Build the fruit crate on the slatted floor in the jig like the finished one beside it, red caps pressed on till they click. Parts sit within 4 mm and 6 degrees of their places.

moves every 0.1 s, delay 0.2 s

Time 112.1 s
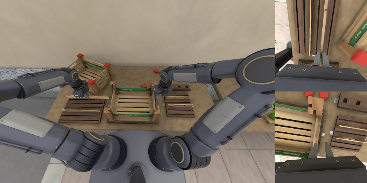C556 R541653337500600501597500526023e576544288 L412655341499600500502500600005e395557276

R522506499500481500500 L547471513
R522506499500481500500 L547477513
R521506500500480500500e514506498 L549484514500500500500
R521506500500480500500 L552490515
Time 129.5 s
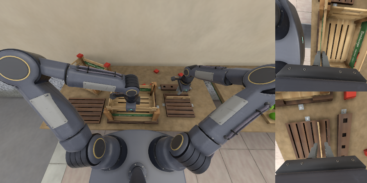C556 R582666356500600500502500600023e599561295 L492641310497600500502500600005e422552302

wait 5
R498499500 L498500499
hold
hold
hold
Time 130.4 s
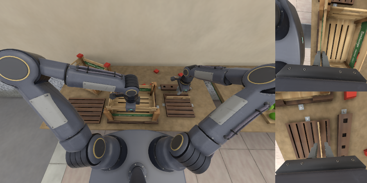C556 R581666356500600500503500600023e599561295 L491641310497600500502500600005e422552301

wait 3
L499501499
L499503499
L499505499
L499505499
L500504499
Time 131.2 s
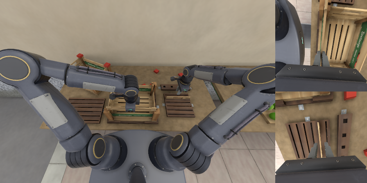C556 R581666356500600500503500600023e599561295 L491642310497600500502500600005e422552302

L502503499
L502502499500500499500
L500503499500500498500
L498503499500500497500
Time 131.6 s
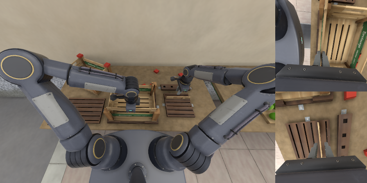C556 R581666356500600500503500600023e599561295 L492644310497600500502500600005e423553303

L498503499
L498501499500500499500
L499500499
hold
